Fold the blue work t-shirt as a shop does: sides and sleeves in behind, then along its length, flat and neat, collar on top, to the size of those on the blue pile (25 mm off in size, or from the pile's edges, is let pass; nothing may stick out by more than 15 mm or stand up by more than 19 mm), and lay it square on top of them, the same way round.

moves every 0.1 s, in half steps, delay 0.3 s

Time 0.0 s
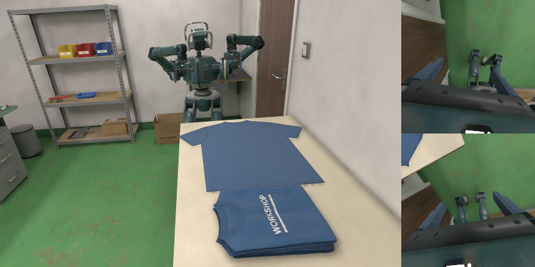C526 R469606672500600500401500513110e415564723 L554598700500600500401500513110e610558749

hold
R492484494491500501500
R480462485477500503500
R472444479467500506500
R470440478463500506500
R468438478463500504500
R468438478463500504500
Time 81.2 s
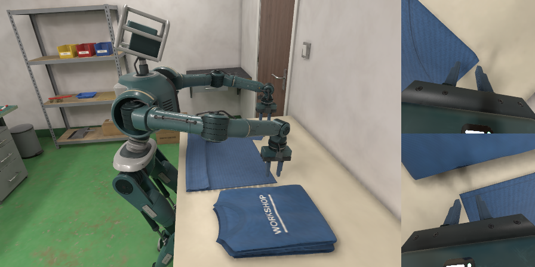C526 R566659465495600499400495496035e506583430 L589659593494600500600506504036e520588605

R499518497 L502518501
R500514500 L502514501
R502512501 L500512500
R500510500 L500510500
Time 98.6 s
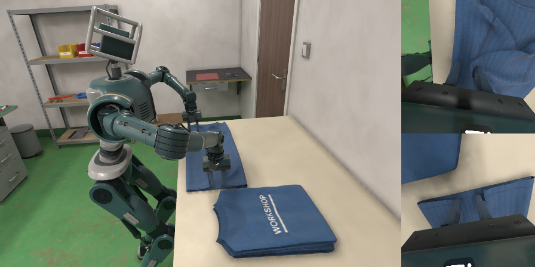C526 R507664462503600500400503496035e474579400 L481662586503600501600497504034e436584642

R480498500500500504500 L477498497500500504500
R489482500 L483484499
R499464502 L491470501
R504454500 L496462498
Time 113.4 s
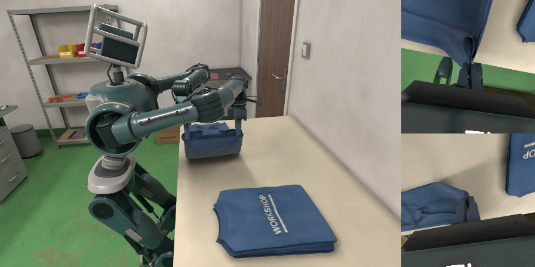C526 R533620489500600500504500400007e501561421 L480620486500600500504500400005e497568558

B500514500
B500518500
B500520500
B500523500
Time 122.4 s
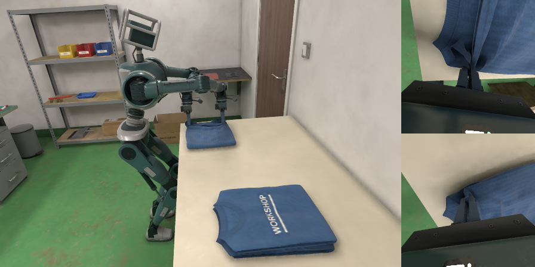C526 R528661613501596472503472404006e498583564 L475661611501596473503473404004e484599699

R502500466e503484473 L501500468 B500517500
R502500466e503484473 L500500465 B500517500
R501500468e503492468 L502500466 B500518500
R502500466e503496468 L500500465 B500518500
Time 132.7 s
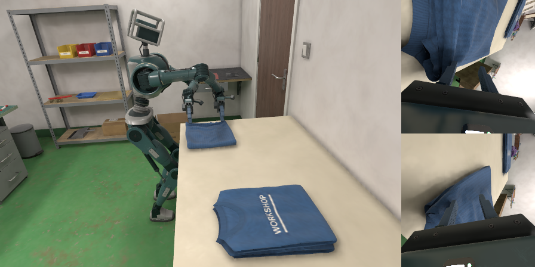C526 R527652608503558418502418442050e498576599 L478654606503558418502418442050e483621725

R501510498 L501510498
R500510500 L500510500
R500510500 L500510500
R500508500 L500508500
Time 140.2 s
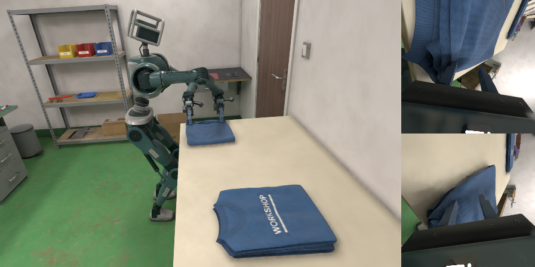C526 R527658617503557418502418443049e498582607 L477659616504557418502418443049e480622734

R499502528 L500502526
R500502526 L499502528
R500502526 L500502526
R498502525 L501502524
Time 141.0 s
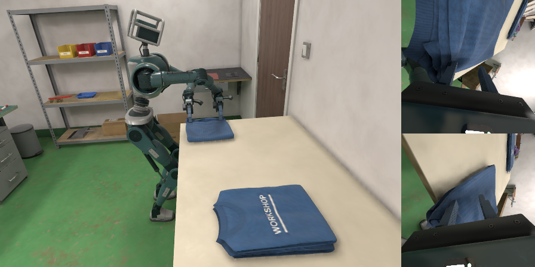C526 R526658628503557418502418443049e496585616 L477659626504557418502418443049e477619744

L501502509
hold
hold
hold
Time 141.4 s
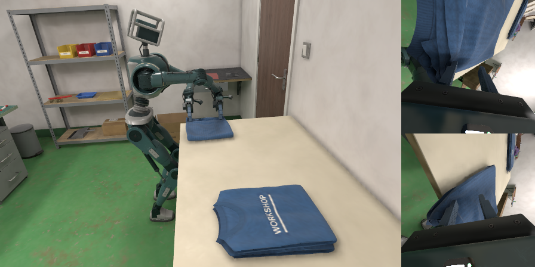C526 R526658631503557418502418443049e495586619 L477659629504557418502418443049e476618748

hold
hold
R500502500500500500500
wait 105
R500494504 L500494504
R499486508500500500506 L501486509500500500506
R498484514 L501484513
R499486517500500500510 L499486517500500500505
R500488520 L499488517
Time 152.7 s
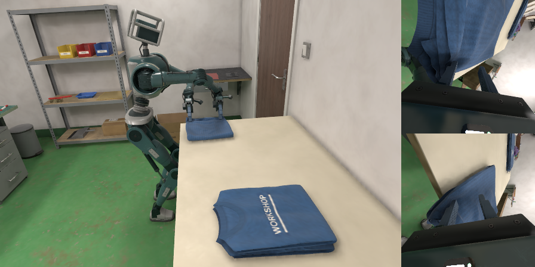C526 R526657631503557418502418443050e495586620 L477658630504558418502418443051e476617749

R501490518 L499490517
R500494511 L500494511
hold
R500500500 L500500500
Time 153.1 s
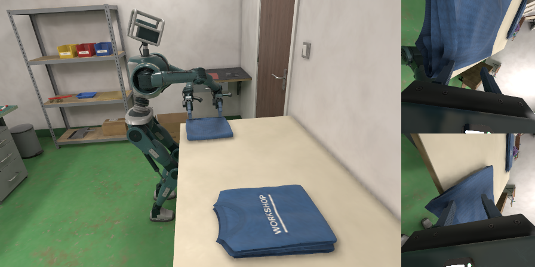C526 R526654635503557418502418443060e494585622 L476655633504557418502418443060e475614752

hold
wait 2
R500500500 B500503500
B500508501
B500516501
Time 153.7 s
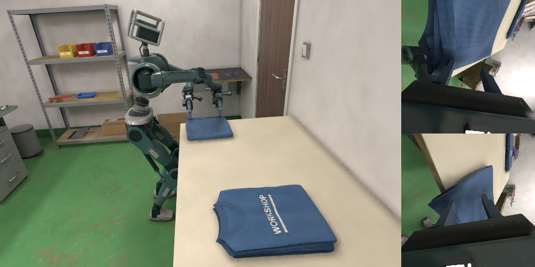C526 R526654636503557418502418443060e494585623 L476655634504557418502418443060e475614753

B500523502
B500529502
B499533502
B499534502
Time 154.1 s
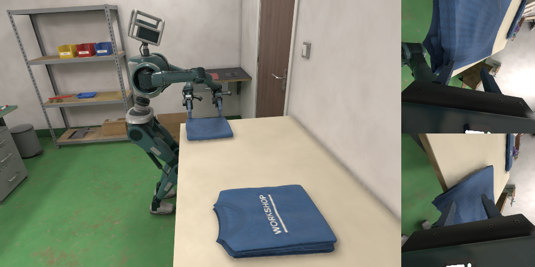C526 R526654640503557418502418443060e494585629 L476655638504558418502418443060e475614759

B499534502
B500531502
B500526502
B500520502
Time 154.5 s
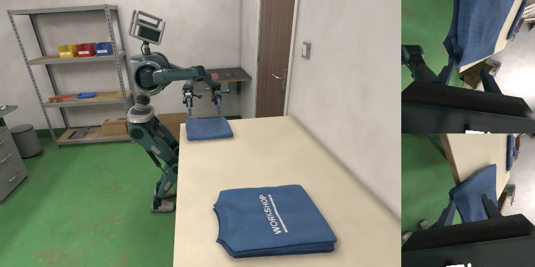C526 R526654653504557418503418443060e494585640 L476655651504557418503418443060e474614770

B500512501
hold
hold
hold
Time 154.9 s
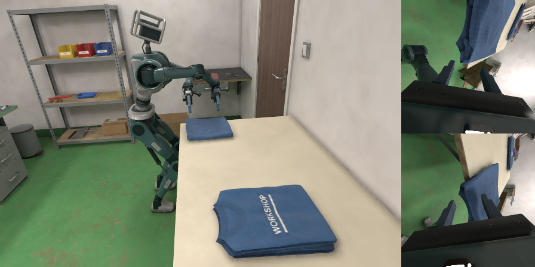C526 R525654666504557418503418443060e493585653 L475655663505557418503418443060e472614783

hold
hold
hold
R500500500500500500504 L500500500500500500503
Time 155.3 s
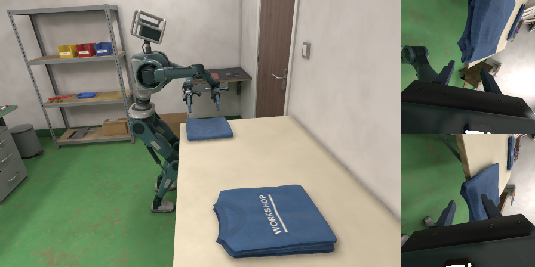C526 R525654666504557418503418443060e493585652 L475655663505557418503418443060e473614782

R500504496 L500504496
R502510490498500499505 L499510491497500501506
R503514484496500500500 L500514485496500500500
R503516482494500499506 L501516483496502500506
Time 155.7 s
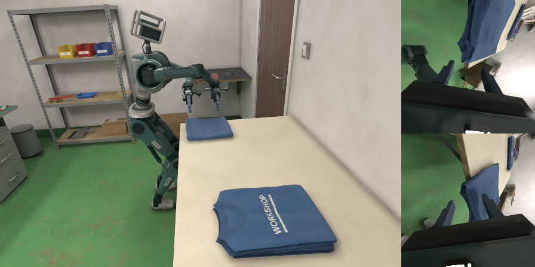C526 R525654666504557418503418443064e493585652 L475655663505557418503418443063e473614782

R502518481494502499500 L502518481494502499500
R501522478496502500506 L502520479494500499507
R501522477496500500500 L501522478494500499500
R504522476494500499506 L501522478494502499506
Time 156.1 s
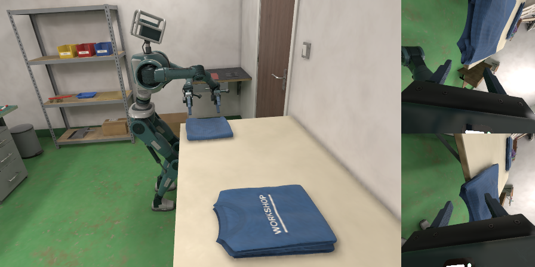C526 R526657663504554416503416446074e493587652 L475658660504555417503417445074e472616780

R503522477494500499500 L501522478494502499500
R502522479494500499505 L501520478496500500505
R502520481496500500500 L500520480496500500500
R503516482496502500504 L501516483496500500503
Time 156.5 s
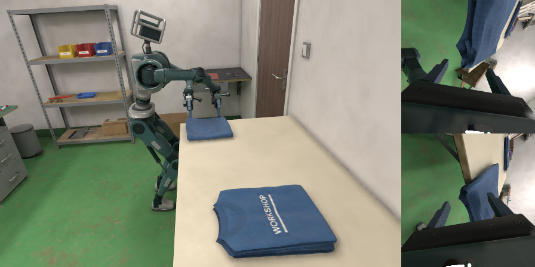C526 R526661658504551414502414449086e493590651 L476663656504551414502414449087e472621777

R503514484496502498500 L500514485496502500500
R501512487496500498500 L501512487496500500500
hold
R501502498
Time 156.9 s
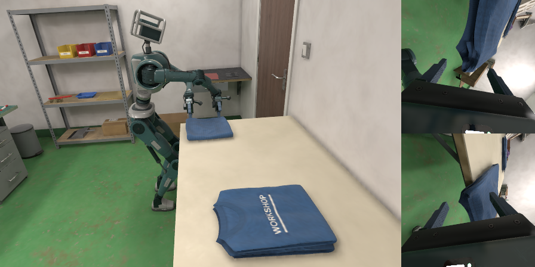C526 R527665654503548412502412452095e493594650 L476666652503548412502412452095e471624773

R500500500
hold
R499500497500500500505 L499500497500500500505
R499502487 L498502488
R502504475500500500509 L498506475500500500507
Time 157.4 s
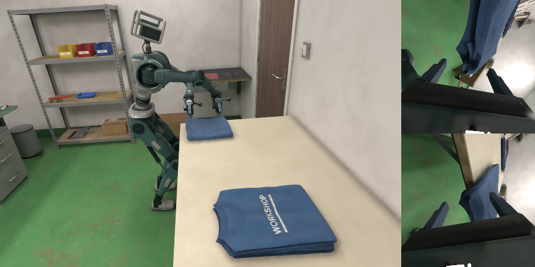C526 R527666653504547412501412453095e493595650 L476668651503547412502412453095e471626772

R503506468 L497506471
R501506468 L497506471
R499506471 L498504473
R500504474 L498504473
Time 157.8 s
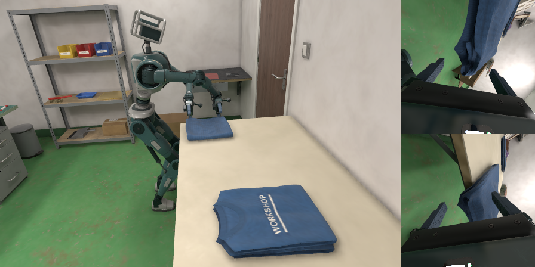C526 R527667649504547412501412453105e494595648 L475668647503547412502412453105e471627770

R502502475 L499502476
R501502477 L501502477
R501502477 L501502477
R501502477 L501502477
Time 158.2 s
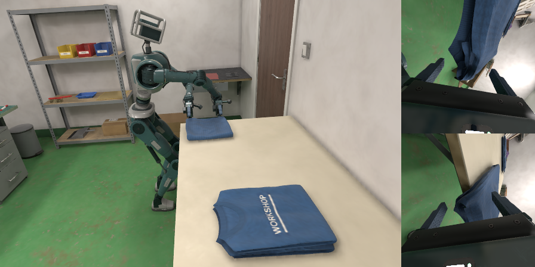C526 R527668643504547412501412453105e495594643 L475669642503547412502412453105e471630764

R501502477 L499502476
R499502476 L499502478
R499502476 L501502477
R501502478 L502502479
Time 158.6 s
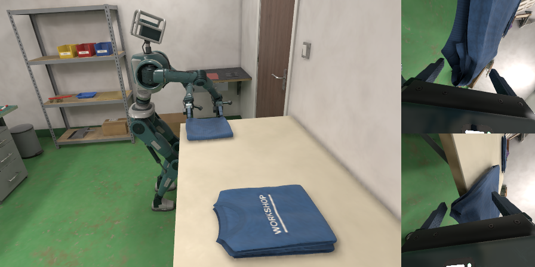C526 R527668638504547412501412453105e496593639 L475670637503547412502412453105e471632759

R501502487 L502500486
L500500496
R500500500
hold
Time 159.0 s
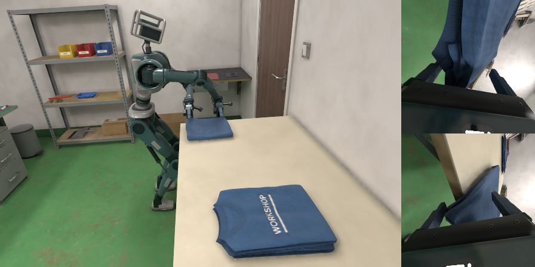C526 R527669634504547412501412453105e497592635 L475670632503547412502412453105e472633754

R500500500500500500493 L500500500500500500492
R498496504 L500496504
R499492508500500500487 L501492509500500500490
R500488511 L500488511
R500488511500500500490 L500490511500500500490
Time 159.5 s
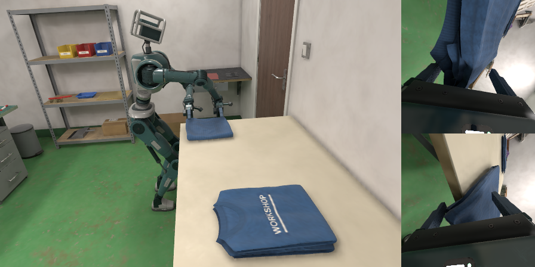C526 R528669634504547412501412453103e497592635 L475670632503547412502412453100e472633754

R499490513 L500490511
R501490513500500500489 L499490513500500500488
R502490512 L499490513
R500490511500500500490 L500492511500500500489
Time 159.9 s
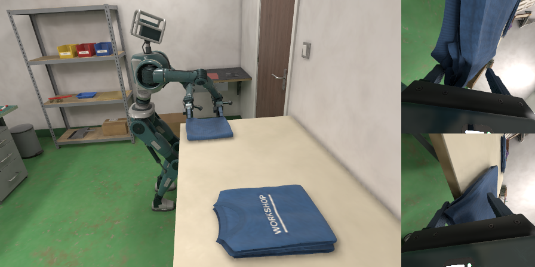C526 R527667636504547412501412453080e497590636 L475668634503547412502412453080e472632757

R499492508 L499492506
R499492506500500500490 L499492506500500500491
R500492504 L500492504
R499494502500500500492 L501494503500500500492
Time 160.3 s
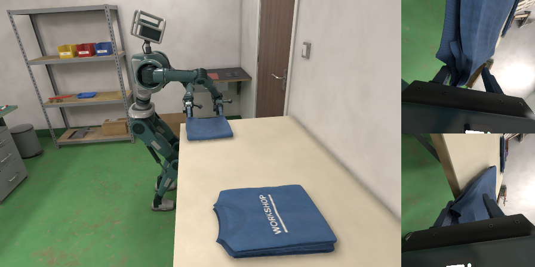C526 R527665638504547412501412453062e497589637 L475666636503547412502412453061e472631759

R500496500 L500496500
R500496500500500500490 L500496500500500500493e507492499
R500496500500500500490
L500498500
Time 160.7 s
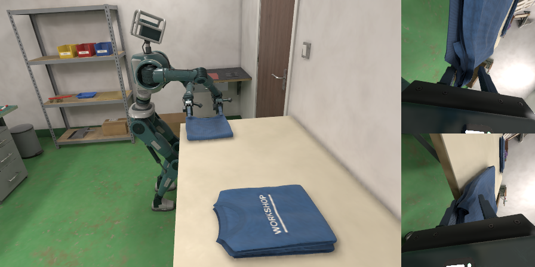C526 R527663639504547412501412453045e497588638 L475665637503547412502412453045e472631760

R501498498500500500503
hold
hold
hold
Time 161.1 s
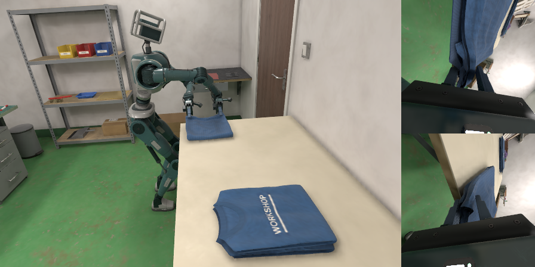C526 R527663639504547412502412453035e497588638 L475664637503547412502412453038e473630760

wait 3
R500500511500500500504 L500498511500500500504
R499498522500500500508 L499498522500500500508
R498496530 L499496528
R498496530 L499496528500500500510
R499494528 L499492528
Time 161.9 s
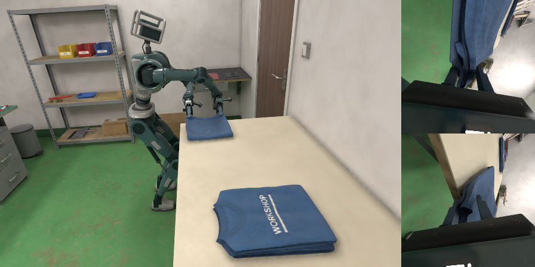C526 R527663639504547412501412453041e497588638 L475664638503547412502412453038e473629760

R498490530499500502504 L498490530500502500512
R499484528 L499484528
R499482523500500500500 L501482524
R500474515504500500500 L498476514504500500500
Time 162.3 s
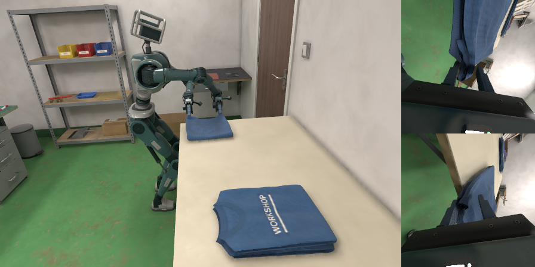C526 R527662645504547412502412453046e496589642 L475663644504547412502412453044e472628766

R499470506509500499500 L499470506509500499500
R502466496509500499500 L499468497511500500500
R501468487509500499500 L500470489509500499500
R501472478508500501500 L502472479506500501500
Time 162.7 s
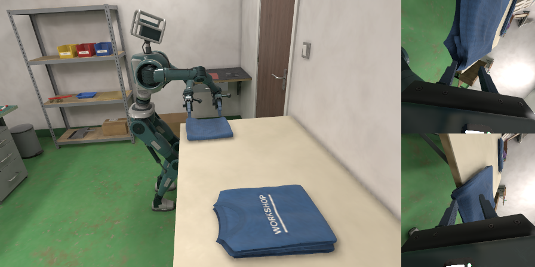C526 R527658650503548412502412452050e495587645 L475659649503548412502412452050e473624771

R502478470506502501500 L504476471506500501500
R502484464504502500500 L505482463506500501500
R504486460504500500500 L507486459504500500500
R502484460504500500500 L507486459504500500500
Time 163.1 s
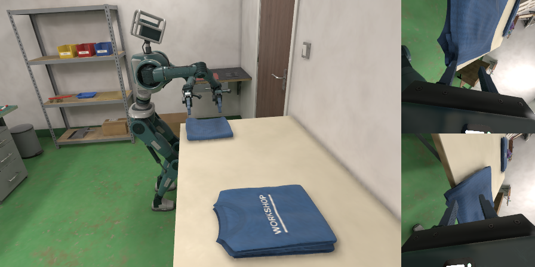C526 R527651648504553415502415447050e497579639 L475652647503553415502415447050e477621768

R501486461504500502500 L505486463504500500500
R502492475 L504490476
hold
R500500500500500500500
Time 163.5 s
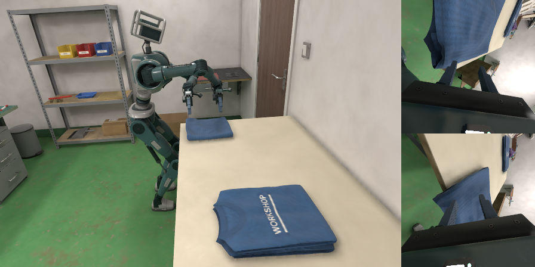C526 R528648640503556417502417444050e497574630 L476649639503556417502417444050e481619758

hold
hold
hold
B500498500
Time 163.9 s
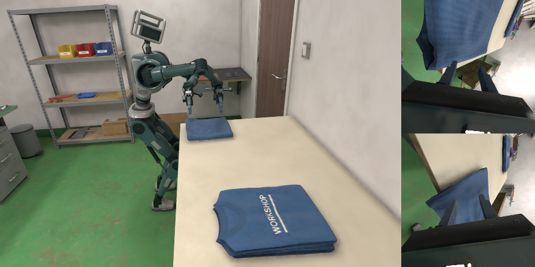C526 R528647637503557418502418443050e497573627 L477648636503557418502418443050e482618755

B500494500
B500488500
R501500498 B500483500
B499478500
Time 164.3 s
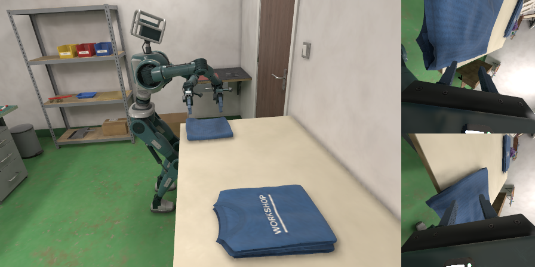C526 R528647637503557418502418443050e497573626 L477648635503557418502418443050e482618755

B499474500
B499470499
B500467499
B500464499
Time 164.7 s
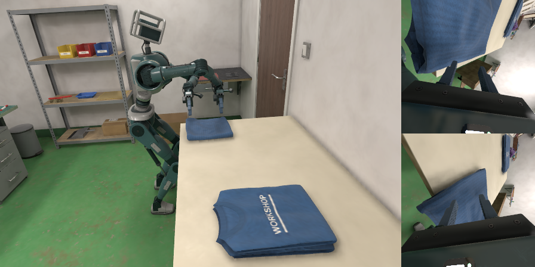C526 R528647631503557418502418443050e498573620 L477648629503557418502418443050e482618748

B499463500
B499462500
B499462500
B500462500
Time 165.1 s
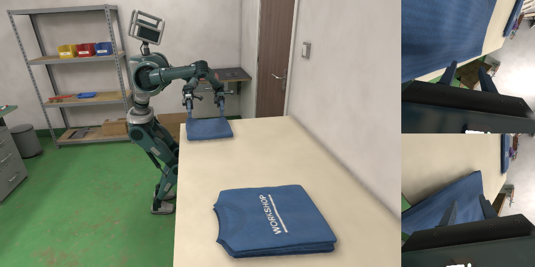C526 R528647617503557418502418443050e498573606 L478648615502557418502418443050e483618735

B500464499
B499467499
B499471500
B499474500
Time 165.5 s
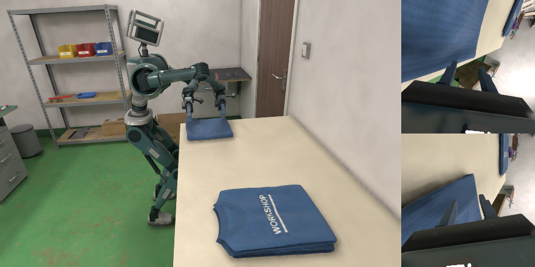C526 R529647601503557418502418443050e498573591 L478648599502557418502418443050e483618719

B500478500
B500483500
B500489500
B500494500
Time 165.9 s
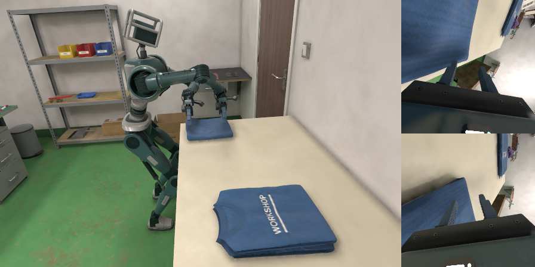C526 R529647588503557418502418443050e498573578 L478648587502557418502418443050e483618706

hold
hold
R501502498 L501502498
R501508487504500500500 L501508487504500500500
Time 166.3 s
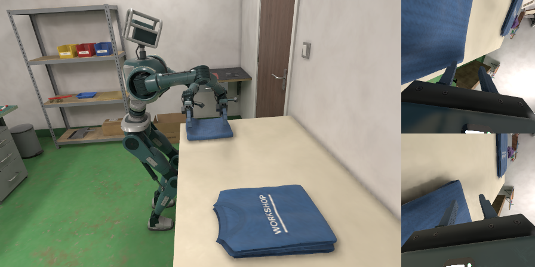C526 R529647582503557418502418443050e498573572 L478648581502557418502418443050e484618700

R504516476511500500500 L502516475511500500500
R505520472513500501500 L504518469513498501500
R504520476511500500500 L505520474511498500500
R503518482507500499500 L503518482507500499500
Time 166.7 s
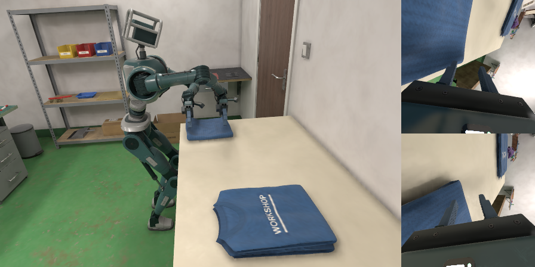C526 R529647582503558419502418442050e499573571 L478649581502558419502419442050e484618699

R501518487 L502518486
R501518492 L501518492
R500518496 L500518496
R501518498 L501516498
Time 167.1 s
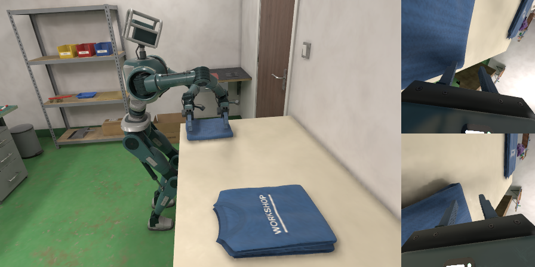C526 R530651577503564423502423436050e498573565 L479653575503564423502423436050e485617691

R501516498 L500514496
R502510496 L500510496
R500504496 L500506496
R501502494 L501502494
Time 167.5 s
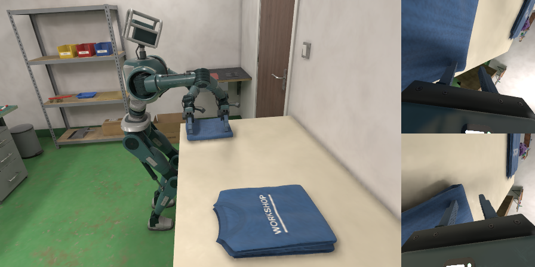C526 R530655575503564423502423436050e498575565 L479656574503564423502423436050e484619690

R501502494 L501500494
R499500491 L501500492
R499500491 L501500492
R500500489 L500500489
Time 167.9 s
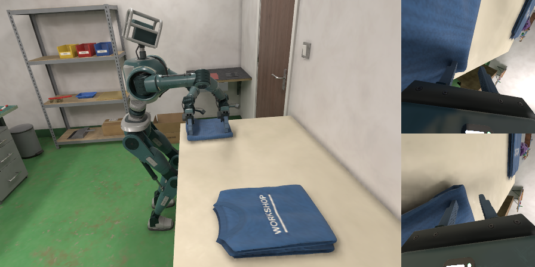C526 R530656575503564423502423436050e498576564 L479658573503564423502423436050e484620689

R499500491 L500500489
R499500491 L499500491
R501500492 L499500491
hold
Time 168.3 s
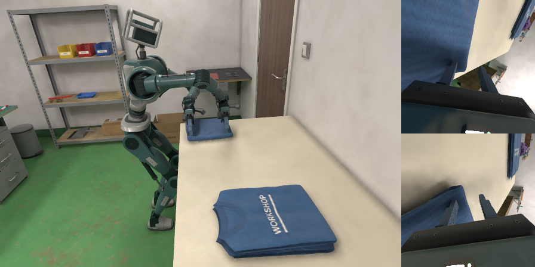C526 R530657573503564423502423436050e498576563 L479658571503564423502423436050e484620687

hold
hold
hold
hold
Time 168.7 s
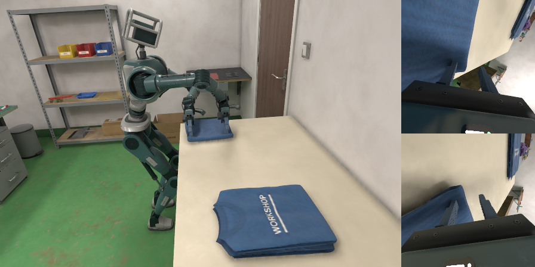C526 R530656571503564423502423436050e498576562 L479658569503564423502423436050e484620686

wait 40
R500504500 L500504500
R500508500 L500508500
R500508500 L502510501
R500508500 L501508503
R500506504 L499506506
R499504508 L500504511
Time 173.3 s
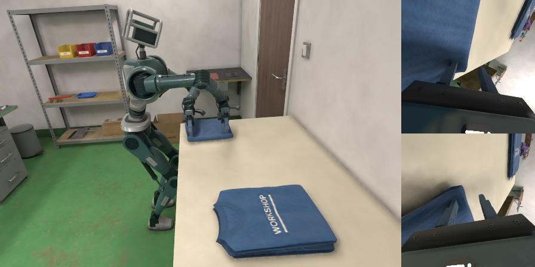C526 R530657571503564423502423436050e498576562 L479659570503564423502423436049e484620686

R500502511 L501504513
R500502511 L501502513
R500500511 L498502514
R499500508 L499502513
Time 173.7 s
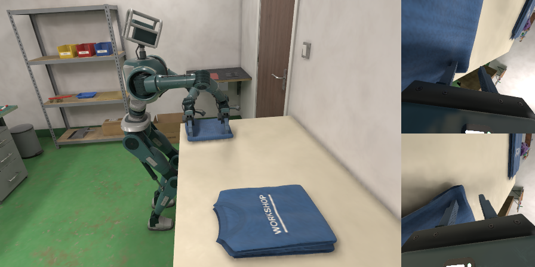C526 R530658572503564423502423436049e498577563 L479659571503564423502423436049e484620687

L501502509
R501500503500500500503 L499498502499500502503
R501490503499500502500 L500488500
R500478504497500501506 L500478500497500501503
